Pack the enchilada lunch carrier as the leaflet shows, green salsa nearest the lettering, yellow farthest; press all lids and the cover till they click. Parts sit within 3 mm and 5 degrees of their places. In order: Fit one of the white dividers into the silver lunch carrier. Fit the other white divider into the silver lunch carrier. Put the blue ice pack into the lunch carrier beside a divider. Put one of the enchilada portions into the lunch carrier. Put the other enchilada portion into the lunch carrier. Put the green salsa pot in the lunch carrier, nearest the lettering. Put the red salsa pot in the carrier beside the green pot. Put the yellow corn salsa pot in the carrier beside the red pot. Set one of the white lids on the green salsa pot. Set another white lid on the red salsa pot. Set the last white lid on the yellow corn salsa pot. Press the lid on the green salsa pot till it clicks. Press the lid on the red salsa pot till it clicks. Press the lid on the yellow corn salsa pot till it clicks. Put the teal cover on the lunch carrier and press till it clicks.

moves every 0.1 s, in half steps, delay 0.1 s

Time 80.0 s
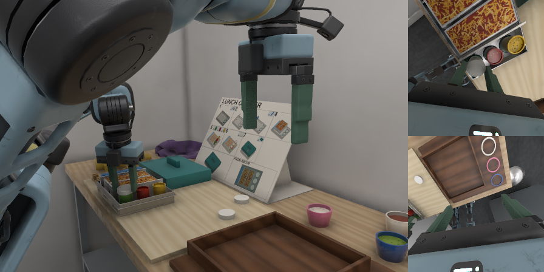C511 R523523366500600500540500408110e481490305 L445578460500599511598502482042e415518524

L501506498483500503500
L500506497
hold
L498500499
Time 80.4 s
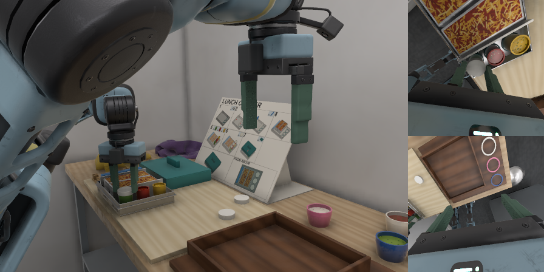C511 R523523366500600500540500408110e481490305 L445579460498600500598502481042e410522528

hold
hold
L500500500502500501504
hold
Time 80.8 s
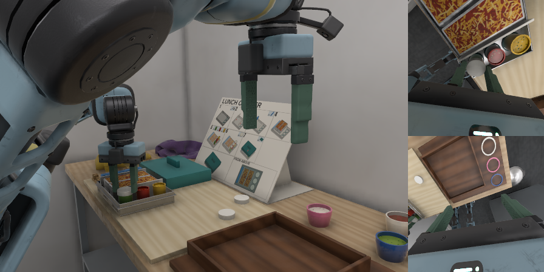C511 R523523366500600500540500408110e481490305 L445579459498600500598502481042e410522528

L500500500500500500500
hold
L503496500
L515482496
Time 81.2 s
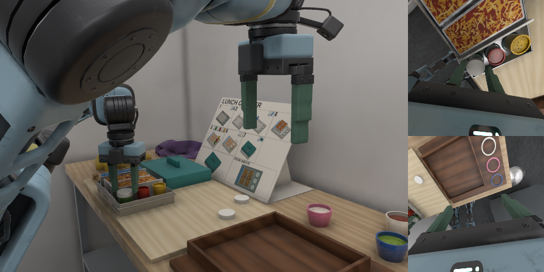C511 R523523366500600500540500408110e481490305 L445579459498600501598502481046e410522528

L534474490e519478484
L560482482
L582496476
L591506475
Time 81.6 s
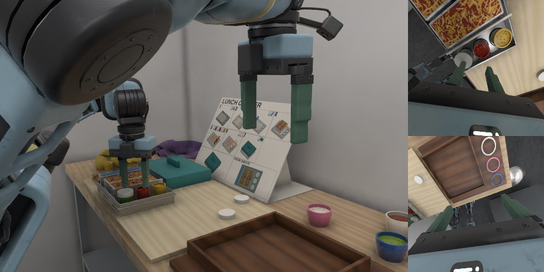C511 R523523366500600500540500408110e481490305 L455575457498600501598502481046e415519524

L592510476
L591512475500500497500
L591510475
L592510476e552504449
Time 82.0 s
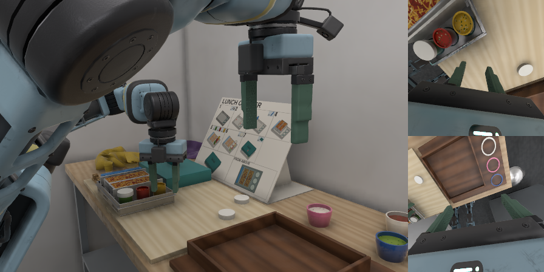C511 R523523366500600500540500408110e481490305 L475577451498600500598502481046e429521515

L592512476
L591512475
L591512475
L589514476
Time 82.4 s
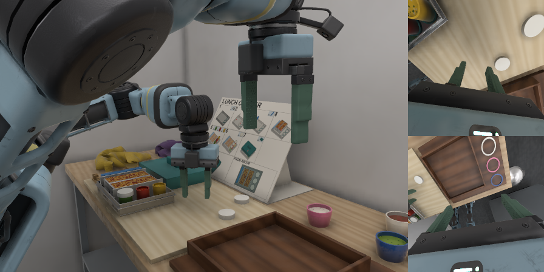C511 R523523366500600500540500408110e481490305 L495579445498600500598502481046e441523502

L580518479
L556524484
L532524491
L514514498
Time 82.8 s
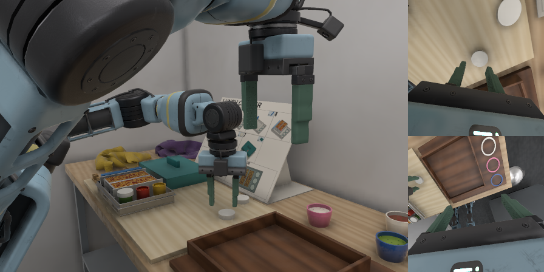C511 R524523366500600500540500408110e481490305 L510584441498600500598502481046e450527490

L504504501500500497500
hold
hold
hold
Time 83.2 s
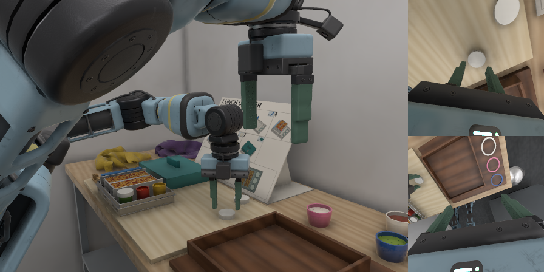C511 R523523366500600500540500408110e481490305 L511585441499600500598501481046e450529488

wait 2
L500512510500502500510
L501524518e497508510
L501528516e496506509
L500522507
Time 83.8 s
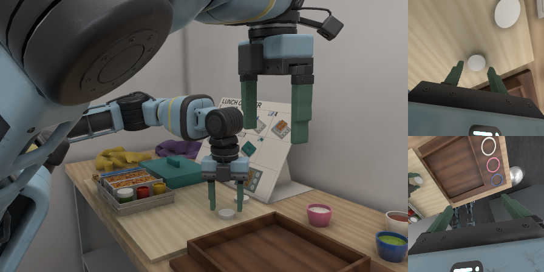C511 R523524366500600500540500408110e481490305 L511588443499600500598501481056e450530490

L502512501
hold
hold
hold
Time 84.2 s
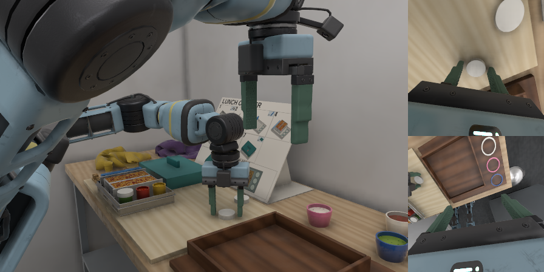C511 R523523366500600500540500408110e481490305 L511591444499600500598501480056e450531490

L500500500500500500483
hold
hold
hold
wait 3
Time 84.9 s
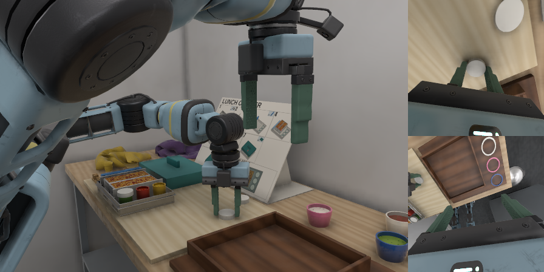C511 R523523366500600500540500408110e481490305 L511591444499600500598501480042e450531490

hold
L493490502
L482474507
L462464514503500500500
L436466523507500498500
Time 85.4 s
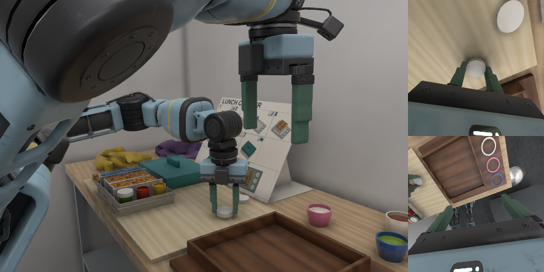C511 R524523366500600500540500408110e481490305 L509588444499600500598501480042e449529492

L419472530511500498500
L411476534513500499500e454464553
L410478535513500499500
L411480534513498499500
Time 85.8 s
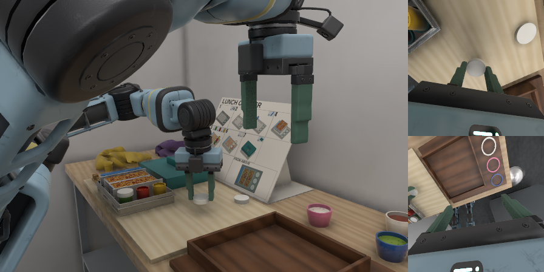C511 R523524366500600500540500408110e481490305 L493581451501600507598500480042e440522503

L409480532513498499500
L408480534513500499500
L411480534513500499500
L412482532511500498500e446472532
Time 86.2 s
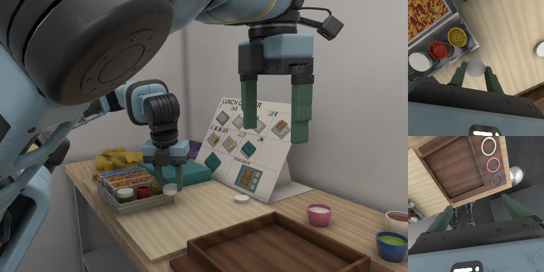C511 R523523366500600500540500408110e481490305 L473577458503598517598501481042e429517513

L423488527508500499500e453480527
L443498520506500502500e467492521
L466504512
hold
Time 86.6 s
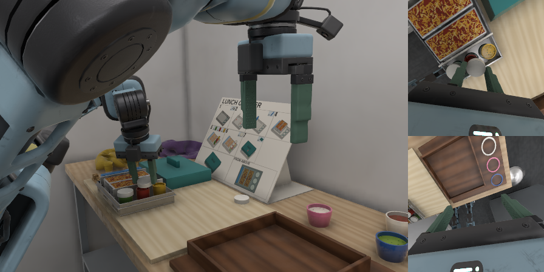C511 R523523366500600500540500408110e481490305 L456575464504597524598501481042e419513519

hold
hold
L500500500
hold
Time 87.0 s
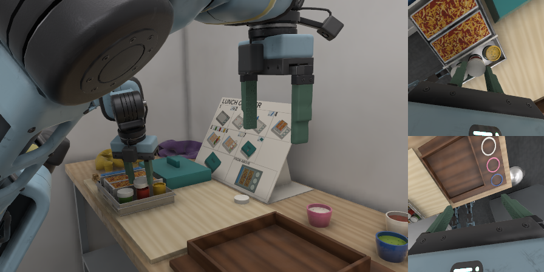C511 R523523366500600500540500408110e481490305 L455575465503597524598502481042e418513520

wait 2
L500502500
L499508502501498498500
L499510502
L500510500498500499500
L500510500
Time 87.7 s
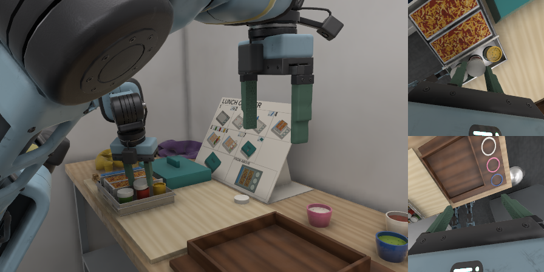C511 R523523366500600500540500408110e481490305 L455576465504597525598501482042e419514520

L500506503
L501502506
L501500506
L501500506499500502500
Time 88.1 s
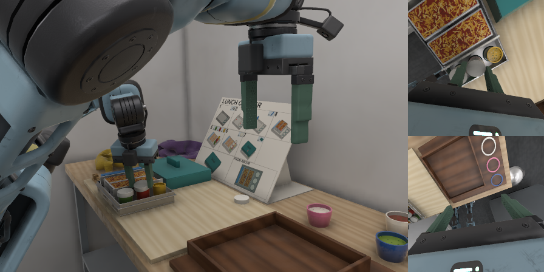C511 R523523366500600500540500408110e481490305 L455578465504597524598500481042e418515521

L501502506488500503500
L500504503475500504500
L500504503469498505500
L499506502471500506500
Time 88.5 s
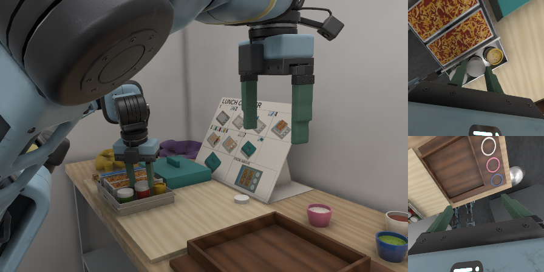C511 R524523366500600500540500408110e481490305 L455578466502599514598501481042e414518524

L498506499482500504500
L500504497
L500500500503500500500
hold
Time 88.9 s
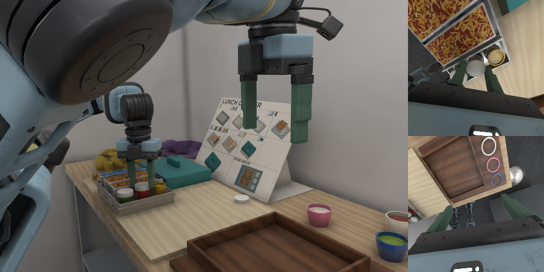C511 R523523366500600500540500408110e481490305 L455579466499600500598501482042e409522528

hold
hold
hold
hold
L500492500511500498500
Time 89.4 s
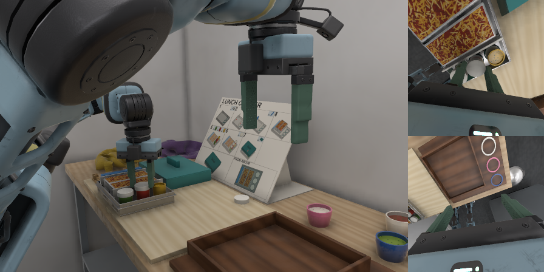C511 R523523366500600500540500408110e481490305 L455579466500600502598501482042e409522528

L498484499524500495500
L500484493530500493500
L500488490529500494500
L499494494517500497500
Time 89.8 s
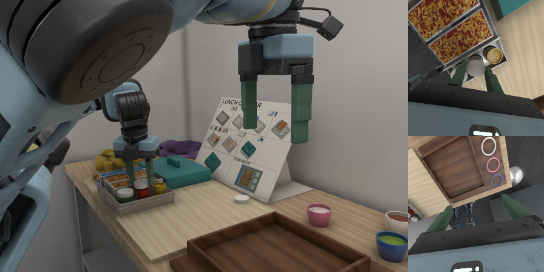C511 R523523366500600500540500408110e481490305 L455576466503599516598500482042e415517524

L500498497506500499500
L500500500
hold
hold
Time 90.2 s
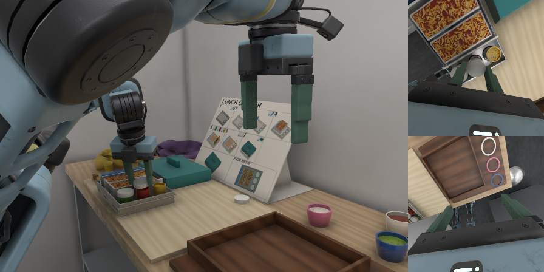C511 R523523366500600500540500408110e481490305 L455575465504597524598500482042e418514520

hold
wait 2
L500504500
L500510500497500500500
L500512500
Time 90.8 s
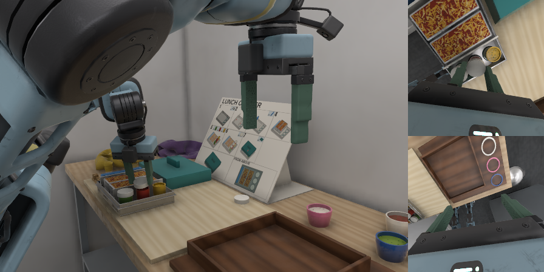C511 R523523366500600500540500408110e481490305 L455576465504597524598500482042e418514521

L500510500
L502506501
L500502503
L501500506
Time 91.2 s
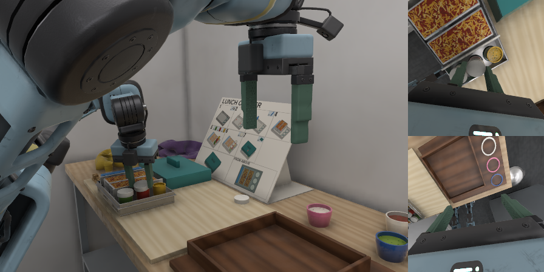C511 R523523366500600500540500408110e481490305 L455578465504597523598500482042e418516521

L501500506
L501502506489500502500
L500504503476500505500
L500506503471500506500
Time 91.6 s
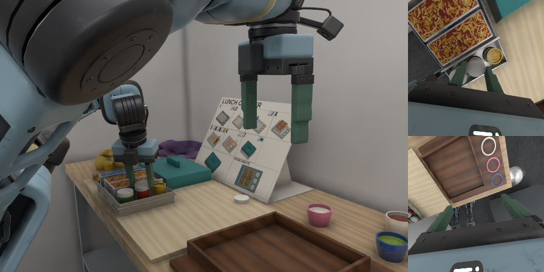C511 R523523366500600500540500408110e481490305 L455578466503598520598500482042e416517523

L500506503469500505500
L500504500478500503500
L500500500504500498500
L500502500511500498500
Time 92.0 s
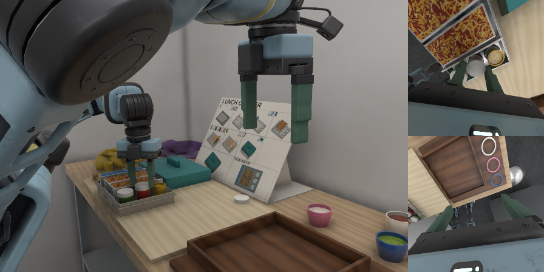C511 R523523366500600500540500408110e481490305 L455578467500600499598500482042e409523529

L501500498
hold
L500500500
hold
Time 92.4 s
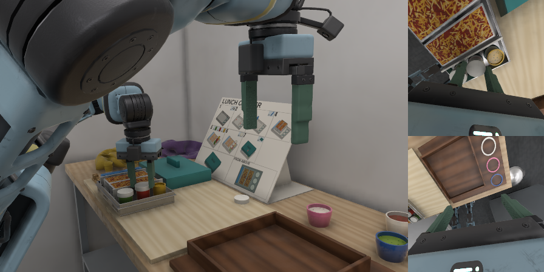C511 R523523366500600500540500408110e481490305 L455579466500600504598501482042e410522527

L500500500503500500500
L500492500512500497500
L500484497524500495500
L499484492531500495500
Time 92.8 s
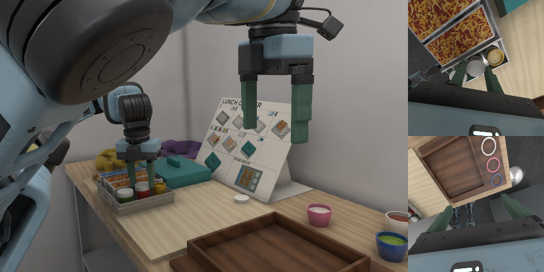C511 R523523366500600500540500408110e481490305 L455578467501600508598500482042e412521526

L500488490531500495500
L499494494520500497500
L498498499
hold
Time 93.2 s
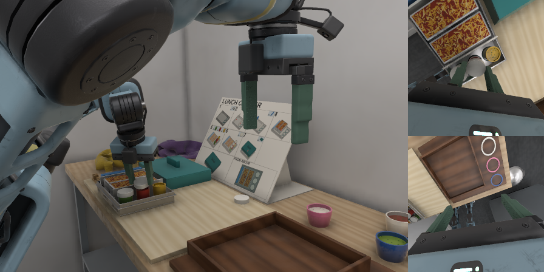C511 R524523366500600500540500408110e481490305 L455575465505596528598501482042e420514519

hold
hold
hold
hold
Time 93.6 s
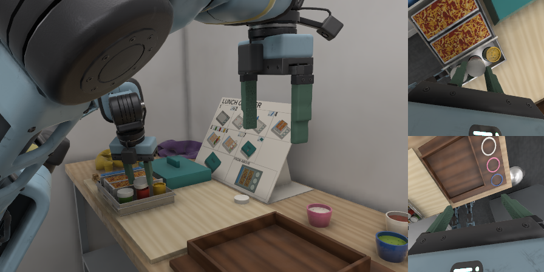C511 R523523366500600500540500408110e481490305 L455575465505596528598501482042e420514519

hold
hold
L502504501498500499500
L502510501
L499512502497502500500
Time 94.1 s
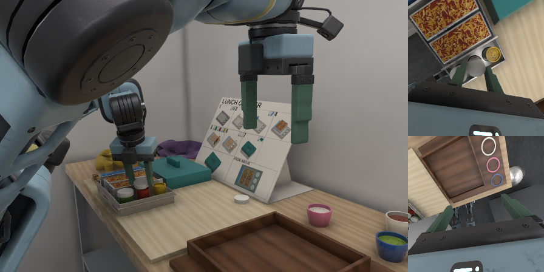C511 R523523366500600500540500408110e481490305 L455576465505596527598500482042e420515520

L500510500
L500506503
L501502506
L501500506
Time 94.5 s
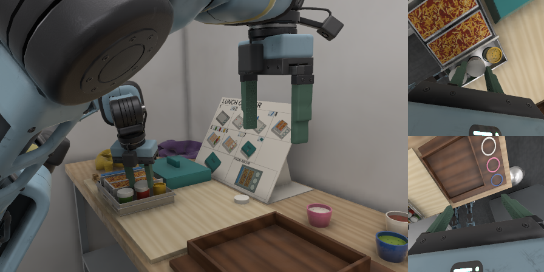C511 R523523366500600500540500408110e481490305 L455578466505596526598500481042e419516520

L501500506
L501502506489500502500
L500504503475500504500
L500504503469500505500
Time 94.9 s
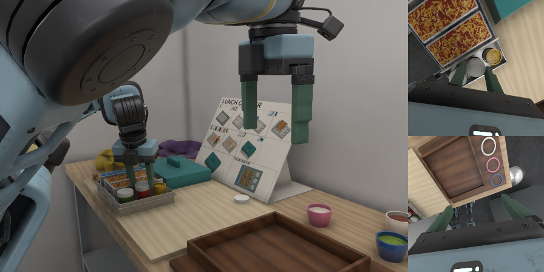C511 R524523366500600500540500408110e481490305 L455578467504598520598500481042e417517522

L500504503471500506500
L498506499482500504500
L501506496e496500502
L500500500502500501500e503502500
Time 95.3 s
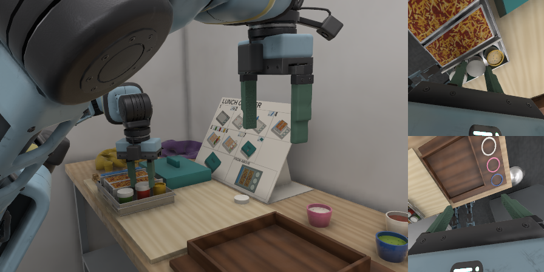C511 R523523366500600500540500408110e481490305 L455578467501600503598500481042e410523528

Le502504501
hold
hold
hold
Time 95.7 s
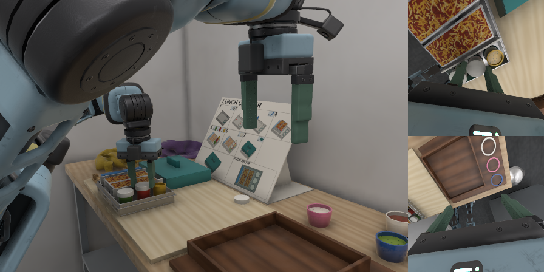C511 R523523366500600500540500408110e481490305 L455578467501600504598500481042e410523528

hold
L500492500512500497500
L500484500525500493500
L500484493529500494500
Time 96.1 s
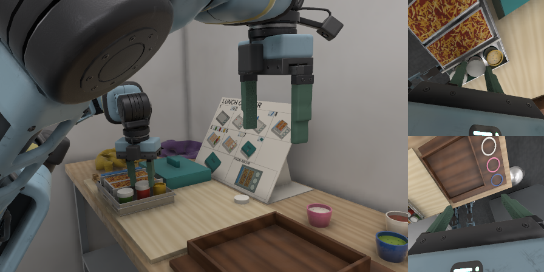C511 R523523366500600500540500408110e481490305 L455577467502599510598500481042e411522527

L498488489528500496500
L499492492518500496500
hold
hold
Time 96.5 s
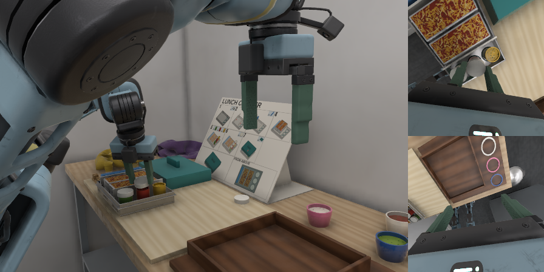C511 R524523366500600500540500408110e481490305 L455575465506596527598499481042e419516521

hold
hold
hold
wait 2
L500504500499496502500
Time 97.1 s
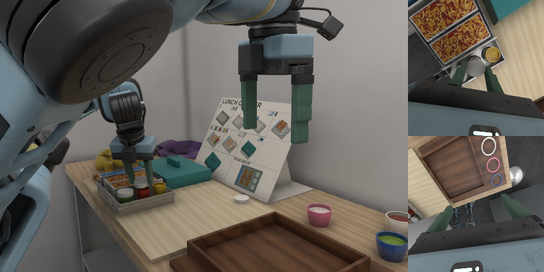C511 R523523366500600500540500408110e481490305 L455575465506596526598499481042e419515521

L500508500499490502500
L500510500497488500500
L500510500497492500500
L500508500
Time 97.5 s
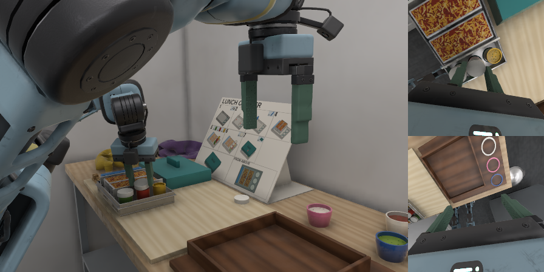C511 R523523366500600500540500408110e481490305 L455577465503597525599500487042e419516521

L502506501
L500502503
L501500506
L501500506497500500500
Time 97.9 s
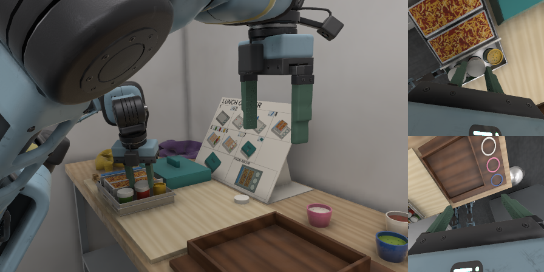C511 R523523366500600500540500408110e481490305 L455578466503597525599500488042e419517521

L501502506486500502500
L500504503474500501500
L499506502469500502500
L500504500472500504500
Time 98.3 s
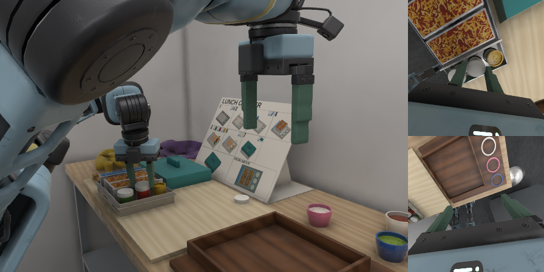C511 R523523366500600500540500408110e481490305 L455578467502599512599499488042e415520525

L500506500483500503500
hold
hold
L500502500
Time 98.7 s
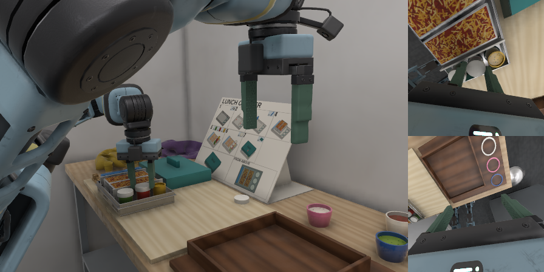C511 R523523366500600500540500408110e481490305 L455579467501600501599499488042e409524529

hold
hold
L500500500500500500505
hold
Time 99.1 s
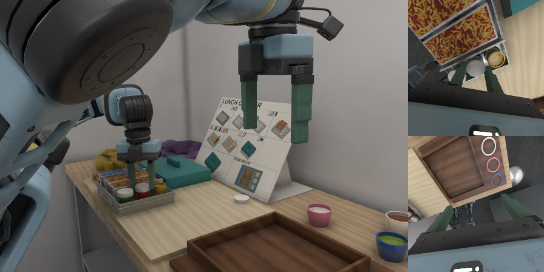C511 R523523366500600500540500408110e481490305 L455579467501600501599499488042e410525529

hold
hold
L500498500
L506484499
L514466498e508478489
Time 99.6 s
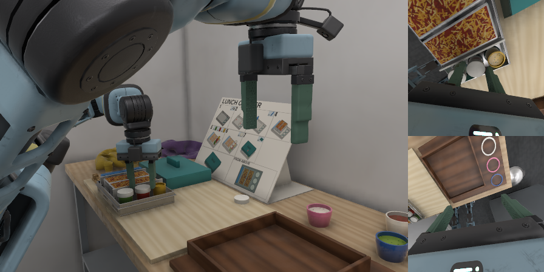C511 R523523366500600500540500408110e481490305 L455579467501600501599499488047e409525529

L541468498e523478482
L574482497502502501500e545486473
L591498498
L596508498500502500500
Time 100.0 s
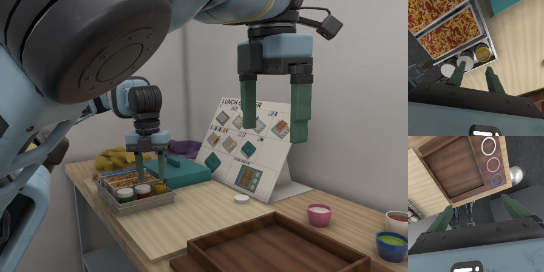C511 R523523366500600500540500408110e481490305 L464573466500600501599500488047e415521525

L594512497500504500500
L593514499
L593514499501504498500
L594514497501504498500e554506450
